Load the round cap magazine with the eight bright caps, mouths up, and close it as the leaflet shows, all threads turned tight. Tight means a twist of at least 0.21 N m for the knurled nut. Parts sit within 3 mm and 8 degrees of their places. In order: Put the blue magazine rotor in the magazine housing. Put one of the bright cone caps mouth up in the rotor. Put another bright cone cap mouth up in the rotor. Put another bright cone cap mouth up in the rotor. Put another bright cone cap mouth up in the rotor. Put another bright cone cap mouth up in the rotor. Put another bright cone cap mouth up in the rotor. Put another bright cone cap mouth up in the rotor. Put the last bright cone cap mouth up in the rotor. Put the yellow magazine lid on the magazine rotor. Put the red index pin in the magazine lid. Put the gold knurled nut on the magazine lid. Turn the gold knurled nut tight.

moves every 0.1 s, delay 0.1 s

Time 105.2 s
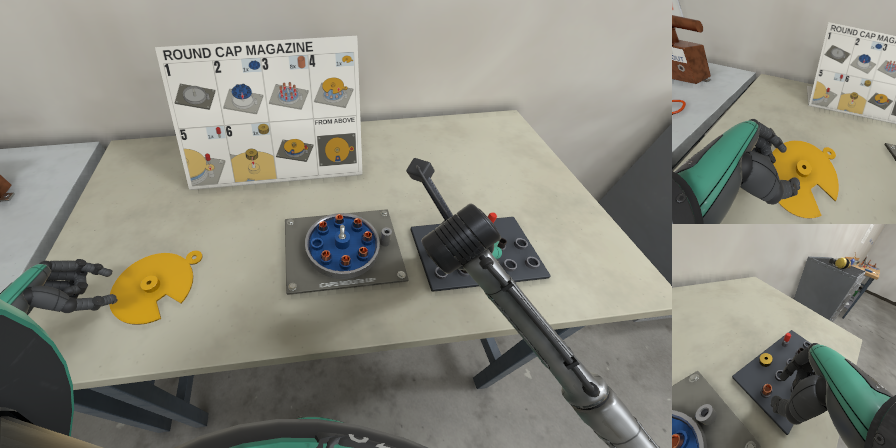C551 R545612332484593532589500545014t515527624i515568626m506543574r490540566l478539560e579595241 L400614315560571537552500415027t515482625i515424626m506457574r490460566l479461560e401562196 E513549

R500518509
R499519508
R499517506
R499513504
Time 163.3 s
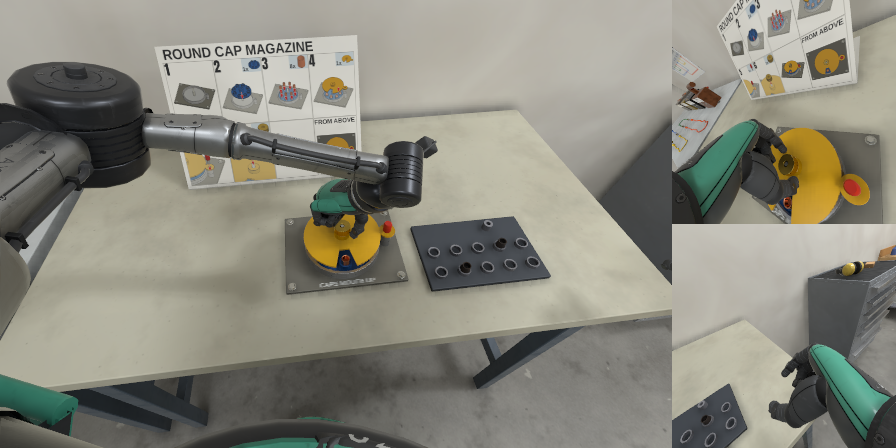C551 R621595314453571553575500566025t515519624i515575626m506543574r490540566l479539559e621518199 L501611343500600500579500438024t515480624i516426625m507456574r490460566l479461559e438541318 E513549

hold
hold
hold
Lt500496500i499505500
Lt500490500i500510500
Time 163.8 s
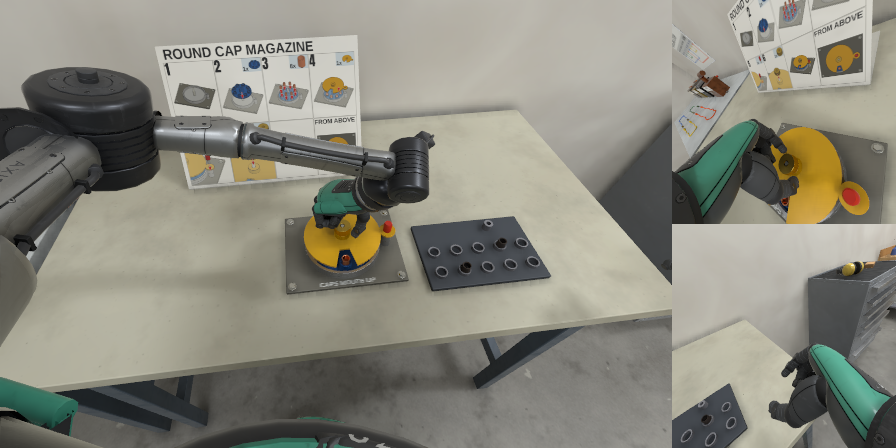C551 R621594314453571553575500566025t515519624i515575626m506543574r490540566l479539559e621518199 L501611343500600500583500444024t515480624i516426625m507456574r490460566l479461559e440543318 E513549

Lt500497500i500503500
Lt501492499i501508498m500500498r500500498l500500499
Lt501487497i502514496m500500497r500500497l500500497
Lt501483495i502517495m500500497
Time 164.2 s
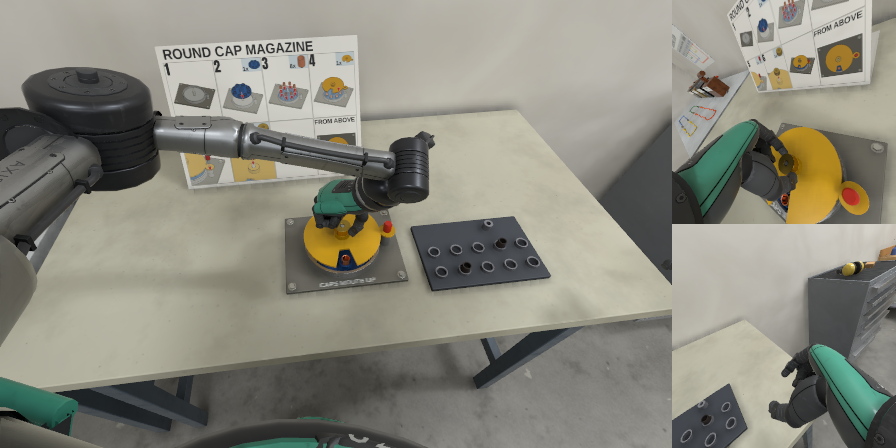C551 R621594314453571553575500566025t515519624i515575626m506543574r490540566l479539559e621518199 L501611343500600500583500444014t515474624i515433625m507456573r490460565l479461558e440543318 E513549

L500500500499503500500m500500497r500500497l501499497
L500500500499509500500t501483495i502517495m500500497r500500497
L500499500500516500500m500500497l501499498
L500500500500525500500m500500497r500500497l500500498e485489500
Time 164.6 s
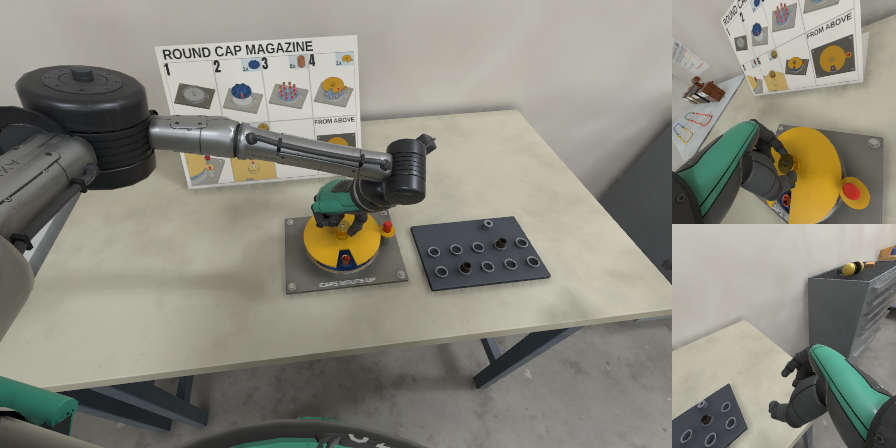C551 R621594314453571553575500566025t515519624i515575626m506543574r490540566l479539559e621518199 L501611343500600499577499437013t515472624i515433625m507456569r490460561l479460555e439542318 E513549

L499500500500535500500m500500497l500500498
L499500500500544500500
L499500500499551500500m500500497r500499498l500499498e459485492
L499500500499553499500e458482489
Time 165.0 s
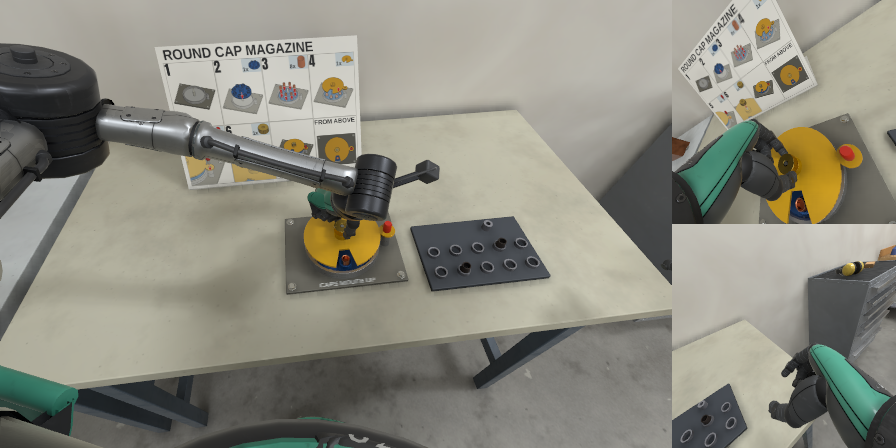C551 R621595314453571553575500566025t515519624i515575626m506543574r490540566l479539559e621518199 L500611343500600500532500405013t515473624i515434625m507456566r490460559l479460553e430537317 E513549

L499500500499554499500
L499501500499554499500m500499499r499499499l500499499
L499501500499552499500e467488484
L499501499499548499500
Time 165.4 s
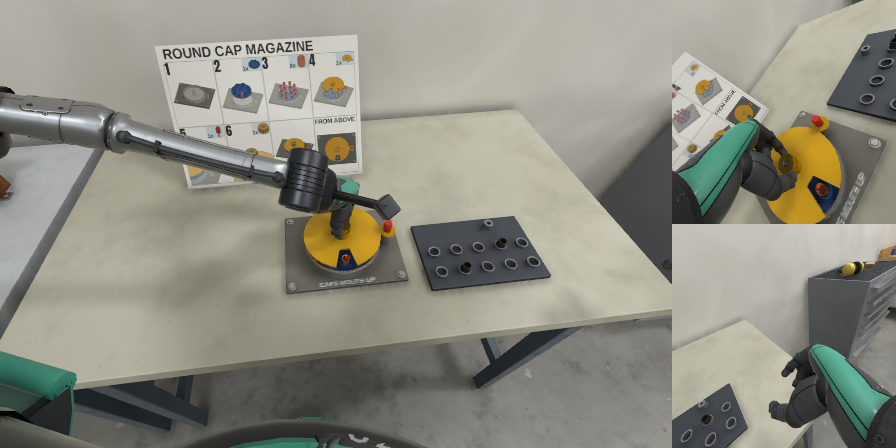C551 R621594314453571553575500566025t515519624i515575626m506543574r490540566l479539559e621518199 L501611343499600499455499411013t515472624i515434625m507455563r490458557l478458551e413531312 E513549

L499501499499543499500t500483495r500499499e495476496
L499501500499536499500
L498501500499528499500
L498501501499524499500e505493503
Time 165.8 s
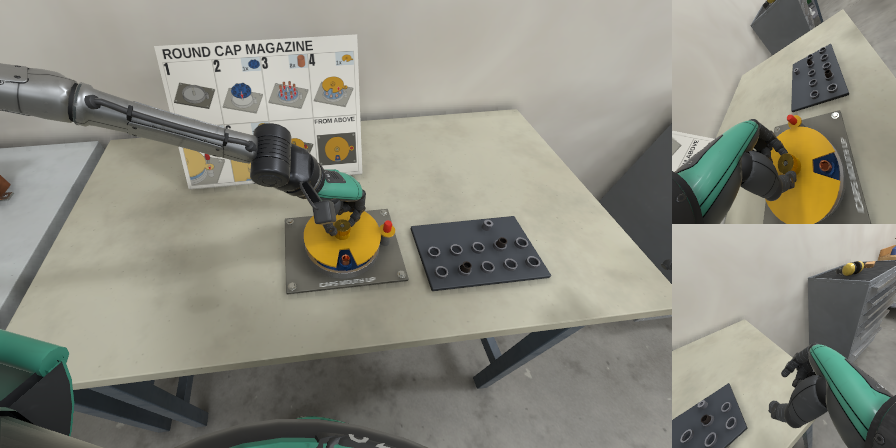C551 R621594314453571553575500566025t515519624i515575626m506543574r490540566l479539559e621518199 L501611343499600500413499451013t515472624i515433625m507455563r490458556l478458551e409522309 E513549

L499501501500523500500e500509501
L500501501500525500500e493528499
L500501501499531500500e494540499
L499501501498535500500e502539501
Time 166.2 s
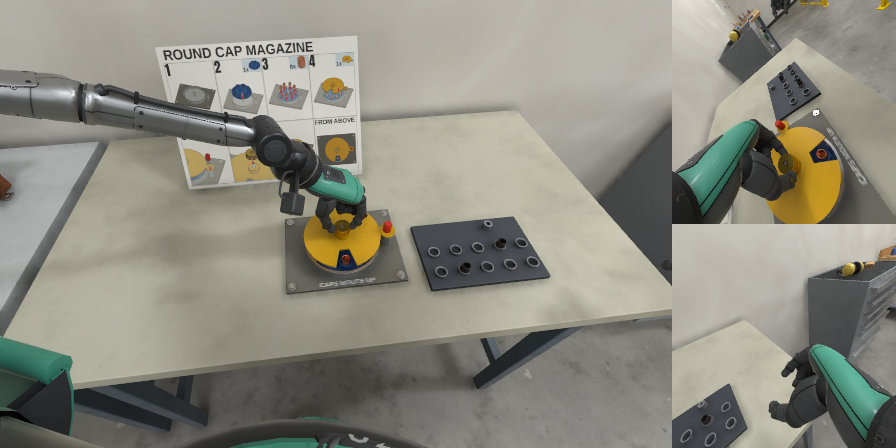C551 R621594314453571553575500566025t515519624i515575626m506543574r490540566l479539559e621518199 L501611343499600501401500486013t515472624i515433625m507455563r490457556l478458551e409525310 E513549

L500501500498539500500
R501500500 L500501500499546500500
L500501501499552499500
L500501501498554500500e547510516
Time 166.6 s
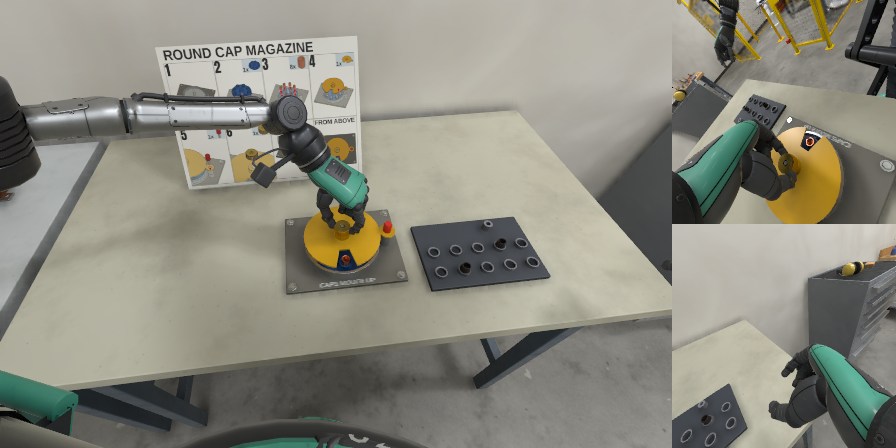C551 R621595314453571553575500566025t515519624i515575626m506543574r490540566l479539559e621519199 L500611344500600501411499546013t515472624i515433625m507455563r490457556l478458551e413538312 E513549

L500500501498554500500
L500500501499554501500
L501500500499554501500e553498507
L500500500499554501500e552493505
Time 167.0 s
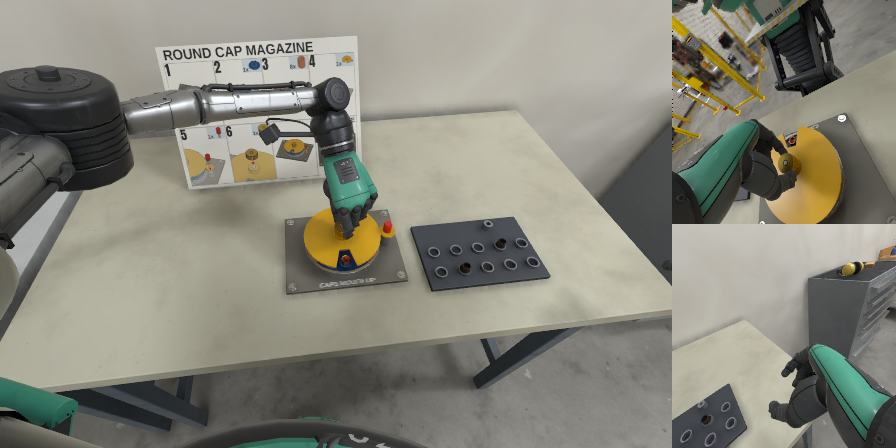C551 R621595314453571553575500566025t515519624i515575626m506543574r490540566l479539559e621518199 L500612343501600500471500596013t515472624i515433625m507455563r490457556l478458551e433542317 E513549

L500499501500549501500
L501499500500539501500
L500499500500526501500
L500499500500513501500
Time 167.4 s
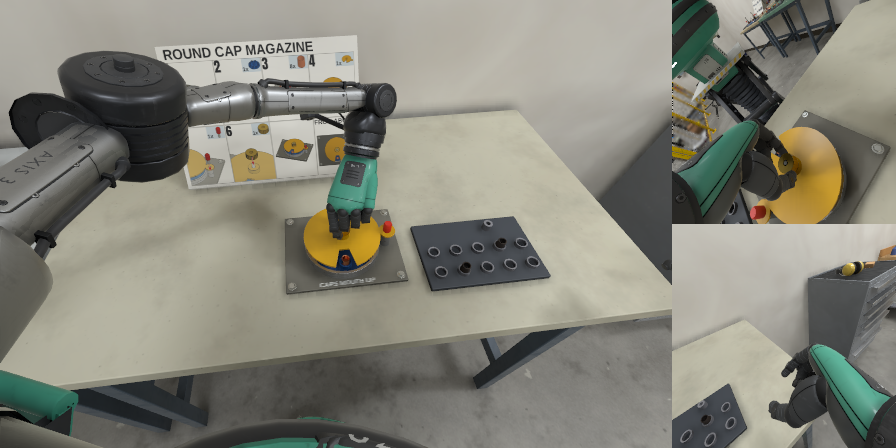C551 R621594314453571553575500566025t515519624i515575626m506543574r490540566l479539559e621518199 L501611343501600500534500594013t515472624i515433625m507455563r490457556l478458551e449540318 E513549

hold
hold
Li503517496
Lt499489497i502510498m500501502
Lt499503502i503495502m499503518r500500501l500500501
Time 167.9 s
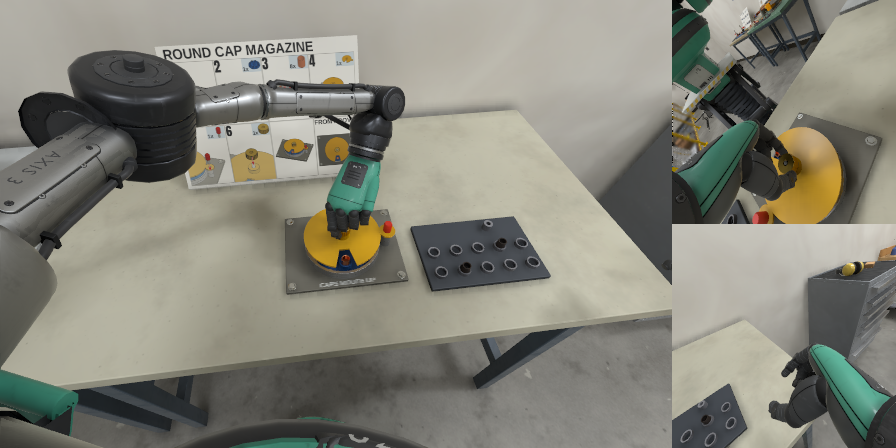C551 R621594313453571553575500566025t515519624i515575626m506543574r490540566l479539559e621518199 L501611343500600500540500592013t515472624i515433625m507455563r490457556l478458551e452540318 E513549

Lt499520503i504477502m498482550r500500503l501501502
L500500500t499535500i504470500m499449557r500503505l501501503
Lt501531498i505474498m501438538r500501505l500501504
Lt501519497i505486498m501462512r500501503l501502506
